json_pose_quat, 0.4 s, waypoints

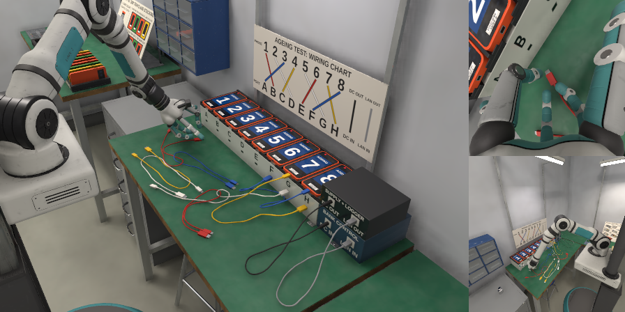R 609 311 49, 60 -23 -77, -72 28 -64, 32, tips 0 -24 146, 113 -37 129, 14 20 147, -14 19 146, -113 -36 130. Base. Camera 38 -933 861, 42 71 -57, 85 -52 -1
{"arm": {"position": [0.609, 0.311, 0.049], "rotation": [0.192, -0.530, 0.777, -0.281], "gripper": 0.032, "thumb": [0.000, -0.024, 0.146], "index": [0.113, -0.037, 0.129], "middle": [0.014, 0.020, 0.147], "ring": [-0.014, 0.019, 0.146], "little": [-0.113, -0.036, 0.130]}, "base": [0.000, 0.000, 0.000]}

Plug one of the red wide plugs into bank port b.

{"arm": {"position": [0.615, 0.309, 0.032], "rotation": [0.196, -0.539, 0.770, -0.279], "index": [0.114, -0.037, 0.128], "little": [-0.113, -0.037, 0.129]}}
